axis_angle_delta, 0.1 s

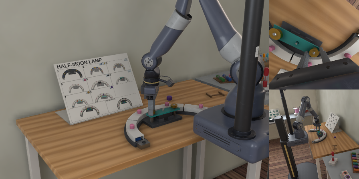R 368 211 66, 0 0 -100, -72 69 0, 38. Base. Camera -697 984 612, 80 -51 -32, -55 -84 -1

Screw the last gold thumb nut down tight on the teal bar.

position: 0.0 0.0 -0.1; rotation: 0.00 0.00 1.00 11.5
base: 0.0 0.0 0.0
